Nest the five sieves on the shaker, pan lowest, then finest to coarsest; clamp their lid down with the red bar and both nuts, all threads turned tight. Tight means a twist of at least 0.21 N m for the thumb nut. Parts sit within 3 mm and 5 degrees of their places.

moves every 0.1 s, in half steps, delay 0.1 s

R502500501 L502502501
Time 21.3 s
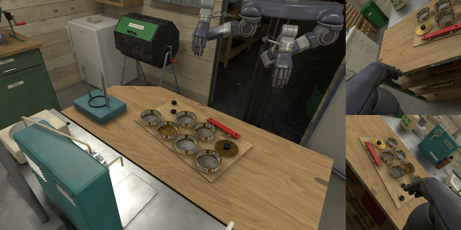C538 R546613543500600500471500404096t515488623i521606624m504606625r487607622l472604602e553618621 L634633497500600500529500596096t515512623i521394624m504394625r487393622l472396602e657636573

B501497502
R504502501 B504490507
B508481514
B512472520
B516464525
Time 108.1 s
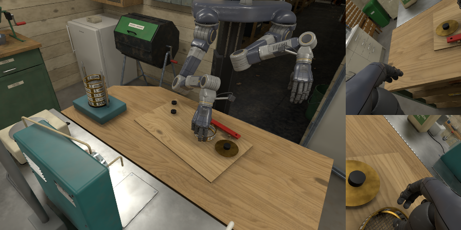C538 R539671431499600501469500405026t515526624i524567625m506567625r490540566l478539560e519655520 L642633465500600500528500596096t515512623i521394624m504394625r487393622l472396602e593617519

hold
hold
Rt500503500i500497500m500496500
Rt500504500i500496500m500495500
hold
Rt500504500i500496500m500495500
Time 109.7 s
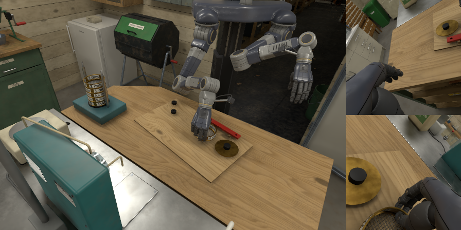C538 R539672431499600500469500405000t515537625i524553626m506552626r490540566l478539560e519655520 L642633465500600500528500596096t515512623i521394624m504394625r487393622l472396602e593617519

Rt503527488i497489495m499486492r500500497l501500497
Rt505535481i496484492m498482489
Rt504533482m498483489r500500497
Rt504533482i496484492m498482489r500500497l500500498
R501498503i497483492l500500498
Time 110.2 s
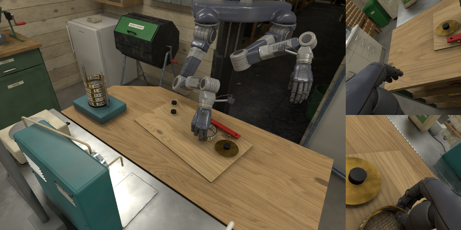C538 R539672431499600500469500405000t515540623i522552625m506550625r490540562l479540556e519656520 L642633465500600500528500596096t515512623i521394624m504394625r487393622l472396602e593617519

R501492503r500500497l500500498
R502486501r500500497l501501498
R502476501
R501466503i498482491m499484490r500501497l500501498
R501462503
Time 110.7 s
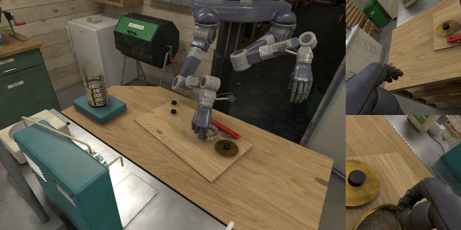C538 R539667431499600500469500405000t516540624i521553625m506549624r491540558l479541553e519654518 L642633465500600500528500596096t515512623i521394624m504394625r487393622l472396602e593617519

R501466503e487482483
R501478503t503533482r499501499l500501498
hold
hold
Rr500501499
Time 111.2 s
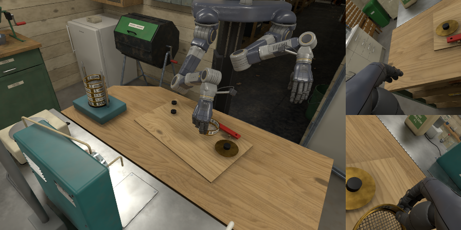C538 R539662431499600500469500405000t516540624i521553625m506549624r490542557l478542551e517651515 L642633465500600500528500596096t515512623i521394624m504394625r487393622l472396602e593617519

R497498503
R483492513
R463484525
R441476540501502498500
R425470550
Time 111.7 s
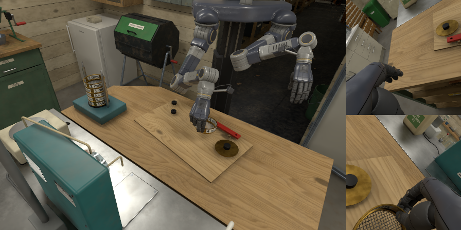C538 R533659434499600500469500405000t516540624i521553625m506549624r490542556l478542551e514652519 L642633465500600500528500596096t515512623i521394624m504394625r487393622l472396602e593617519

R417466553500504500500
R417464553
R417466553500502500500t502533482m499485491r500501500e470496532
R417466553502502501500e468492531
R417464555502504501500e469490527
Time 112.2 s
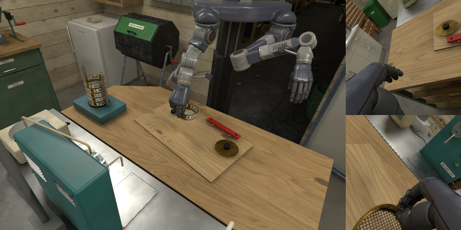C538 R510650448500600500467500406000t515540624i521553625m506549625r490543556l478542551e507652529 L642633465500600500528500596096t515512623i521394624m504394625r487393622l472396602e593617519

R418464556e470488525
R417466553500502500500e470486525
R417466553500504500500e470484525
R417466555
R418464556500502500500
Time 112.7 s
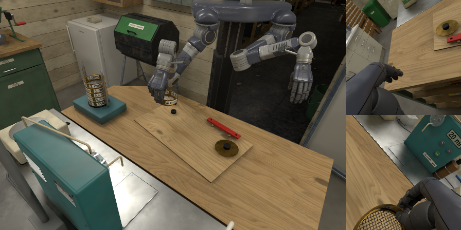C538 R487640463500600500464500407000t515540624i521553625m506549625r490543556l478542551e499649536 L642633465500600500528500596096t515512623i521394624m504394625r487393622l472396602e593617519

R419464554500502500500
R417464553502504501500t501533482
R417466553
R417466553500502500500
R417466553500504500500e466464528
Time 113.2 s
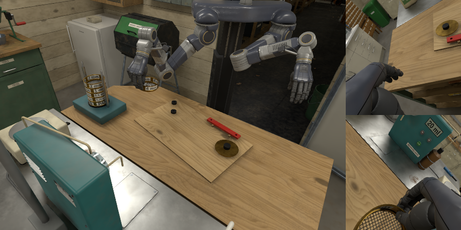C538 R463631477500600500462500408000t515540623i521553625m506550625r490543556l478542551e490641542 L642633465500600500528500596096t515512623i521394624m504394625r487393622l472396602e593617519

R419466554
R417466553
R416466551499502502500
R412470545
R407476539
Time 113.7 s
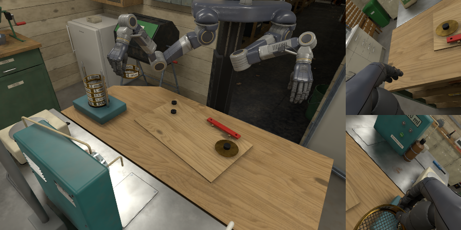C538 R436621492500600500460500409000t515540623i521553625m506550625r490543556l478542551e482628548 L642633465500600500528500596096t515512623i521394624m504394625r487393622l472396602e593617519

R403480527
R402484512
R405492492502502501500
R409500474502504501500
R424508458499506502500t500533482
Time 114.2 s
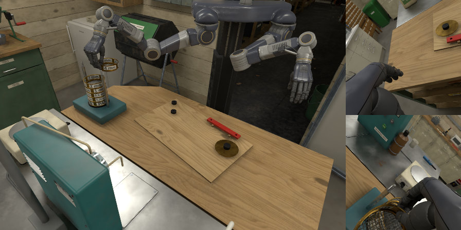C538 R409618493501600500458501409000t515540623i521553625m506550625r490543556l478542551e475608544 L642633465500600500528500596096t515512623i521394624m504394625r487393622l472396602e593617519

R440516449499508502500
R464524459
R483524475501504504500
R493516489
hold
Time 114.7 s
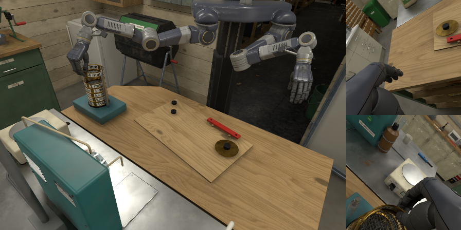C538 R399623484500600500455500411000t514540623i521553625m506550625r490543556l478542551e475598536 L642633465500600500528500596096t515512623i521394624m504394625r487393622l472396602e593617519

R502500501500500500500
hold
hold
hold
hold
R506498502
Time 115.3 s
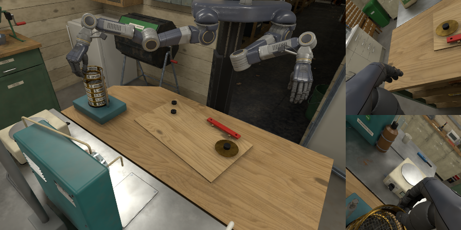C538 R399623484500600500455500411000t514540623i521553625m506550625r490543556l478542551e475598536 L642633465500600500528500596096t515512623i521394624m504394625r487393622l472396602e593617519

hold
hold
R504502501497500501500
R504506501
R502512501497500501500
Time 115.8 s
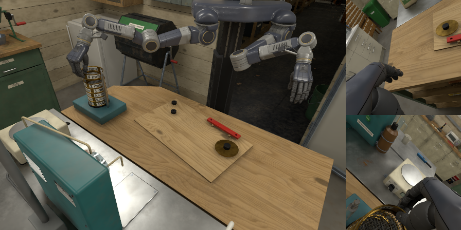C538 R400624483499600499455499411000t514540623i521553625m506550625r490543556l478542551e475600536 L642633465500600500528500596096t515512623i521394624m504394625r487393622l472396602e593617519

R501514503
R503518503
R503516503
R504510506
R507506509
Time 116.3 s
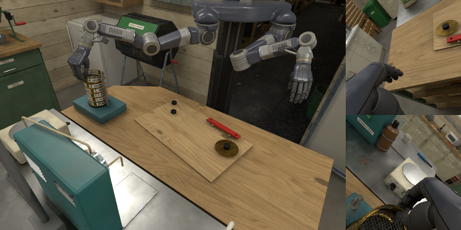C538 R400628484499600498455498411000t514540623i521553625m506550625r490543556l478542551e475604537 L642633465500600500528500596096t515512623i521394624m504394625r487393622l472396602e593617519

R506504506t499533482m499485491
R503506503
R500506500
R501508498
hold
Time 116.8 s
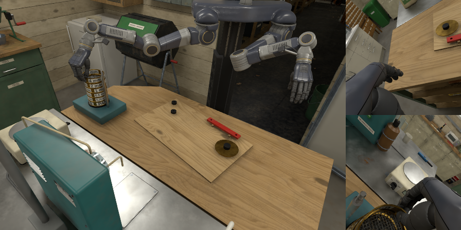C538 R400629484499600498454498411000t514540623i521553625m506550625r490543556l478542551e476605537 L642633465500600500528500596096t515512623i521394624m504394625r487393622l472396602e593617519

hold
hold
hold
R503506503
R504508506
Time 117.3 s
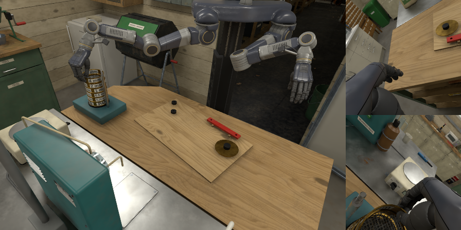C538 R400629484498600498455497411000t514540623i521553625m506550625r490543556l478542551e476606537 L642633465500600500528500596096t515512623i521394624m504394625r487393622l472396602e593617519

hold
hold
hold
R502504501
hold
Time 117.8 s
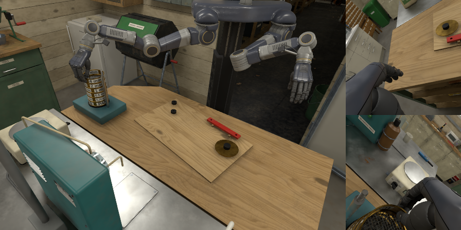C538 R400630484499600498455498411000t514540623i521552625m506550625r490543556l478542551e476607538 L642633465500600500528500596096t515512623i521394624m504394625r487393622l472396602e593617519

R501500498
R501500496
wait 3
Rt499518493i500491496m499492496
Rt500499500i500499500m500499500
R501500503t500499500i500502500m500501500
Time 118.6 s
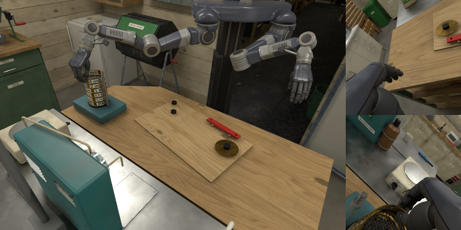C538 R400630483499600498455498411000t514539624i522553625m505550625r490543556l478542551e476606537 L642633465500600500528500596096t515512623i521394624m504394625r487393622l472396602e593617519

Rt500498500i499503500m501503500
Rt499497500i499504500m500504500
Rt500493500i500508500m500512500r500499502l500499501
Rt500483500i501516501m500519500r500500504l500498505
Rt501482500i502518500m500519499r500499504l500499504
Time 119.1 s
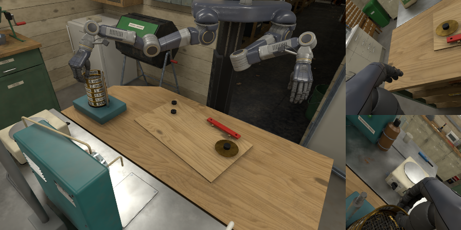C538 R400630483499600498455498411017t514531624i521562625m506562625r490542558l478541552e476606537 L642633465500600500528500596096t515512623i521394624m504394625r487393622l472396602e593617519

Rt501487500i502514500m501514500r500498506l501498504
Rr500498505l501499504
Rr500500503l501499504
Rr500500502
Rr500500502
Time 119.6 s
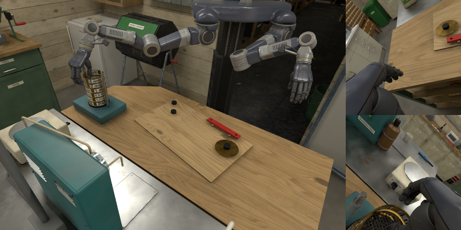C538 R400630483499600498455498411043t515517624i523576625m507576625r490541564l479539559e476606537 L642633465500600500528500596096t515512623i521394624m504394625r487393622l472396602e593617519

Rl500500501
R504490501r500499501
R504472501
R504456501
R506448500
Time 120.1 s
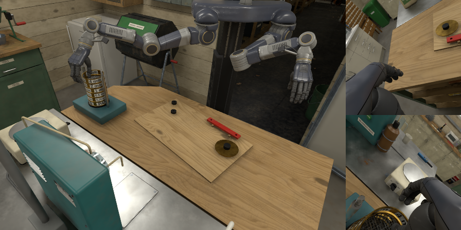C538 R400624483499600498455498411044t515517624i523576625m507576625r490540566l479539559e475602537 L642633465500600500528500596096t515512623i521394624m504394625r487393622l472396602e593617519

R521442495500498500500e495470502
R543434486500496500500
R565436479500496500500
R583448470501494498500
R591466465501494498500
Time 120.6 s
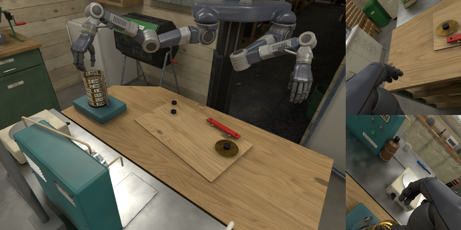C538 R413608478499600498458498409044t515517624i523576625m507576625r490540566l479539559e475602536 L642633465500600500528500596096t515512623i521394624m504394625r487393622l472396602e593617519

R598492465
R600512464501498498500
R600524464501496498500
R600530464e519556488
R598532463501498498500e520550486
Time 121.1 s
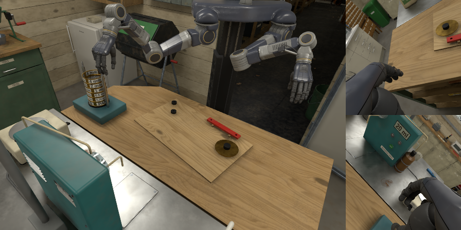C538 R443611467499600499460499408044t515517624i523576625m507576625r490540566l479539559e479617533 L642633465500600500528500596096t515512623i521394624m504394625r487393622l472396602e593617519

R598534465501498498500e523548483
R598534463501496498500e526546482
R598534465e526540480
R596532464e527536478
R596532464500498500500e528534476
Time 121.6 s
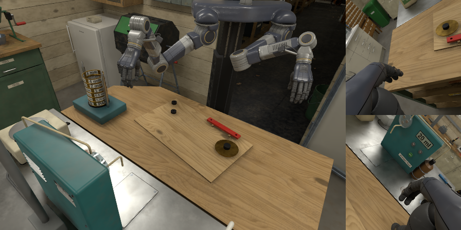C538 R469620456500600499462499408044t515517624i523576625m507576625r490540566l479539559e487629528 L642633465500600500528500596096t515512623i521394624m504394625r487393622l472396602e593617519

R596534464500496500500e530530477
R598534465e530528475
R598534465501498498500e531524473
R595534466501498498500
R595532466500498500500
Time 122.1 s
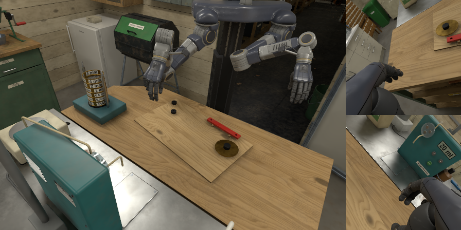C538 R493629447500600500464500407044t515517624i523576625m507576625r490540566l479539559e495637521 L642633465500600500528500596096t515512623i521394624m504394625r487393622l472396602e593617519

R596534464500496500500
R596534464
R595532466
R597532467500498500500e532508471
R598534465e532504471
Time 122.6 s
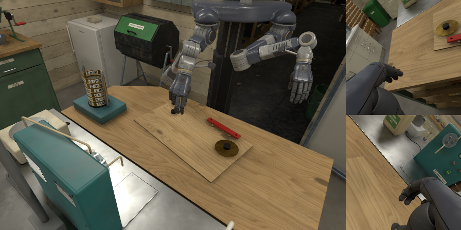C538 R520638437500600500466500406044t515517624i523576625m507576625r490540566l479539559e505641512 L642633465500600500528500596096t515512623i521394624m504394625r487393622l472396602e593617519

R596534464498498499500e537504469
R595534466498496499500
R595534466
R595536466500498500500
R593538465
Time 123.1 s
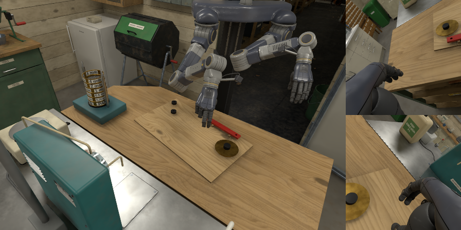C538 R547648427500600500468500405044t515517624i523576625m507576625r490540566l479539559e517641503 L642633465500600500528500596096t515512623i521394624m504394625r487393622l472396602e593617519

R586542467500498500500
R578550471498498499500e536500481
R558552480498498499500
R531548492
R511534498
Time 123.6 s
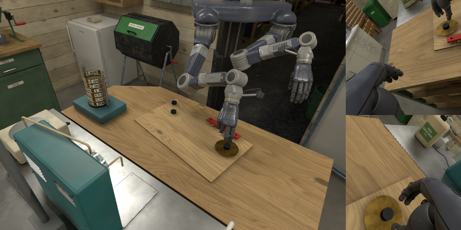C538 R565662420500600500470500405044t515517624i523576625m507576625r490540566l479539559e526643499 L642633465500600500528500596096t515512623i521394624m504394625r487393622l472396602e593617519

hold
R499502502
hold
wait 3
R497502501
hold
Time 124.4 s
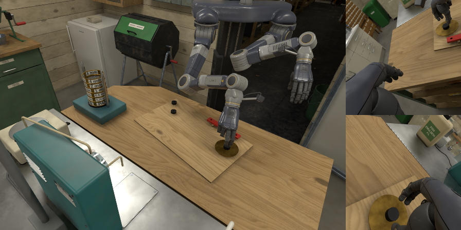C538 R564663419500600500470500405044t515517624i523576625m507576625r490540566l479539559e526643500 L642633465500600500528500596096t515512623i521394624m504394625r487393622l472396602e593617519

hold
hold
R501518503
R501536503
R502542501
R502536501
